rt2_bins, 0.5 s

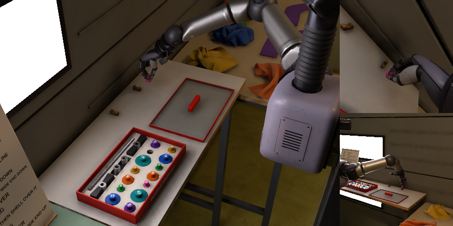R 617 -261 63, -1 0 -100, 100 1 -1, 5, tips 13 31 105, 20 50 106, 5 48 106, -8 34 51. Base. Camera -40 882 914, 35 -71 -61, -89 -45 0

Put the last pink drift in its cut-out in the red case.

0 82 212 132 128 127 128 255 128 128 128 128 128 128 128 128 128 128 129 127 128 128 128
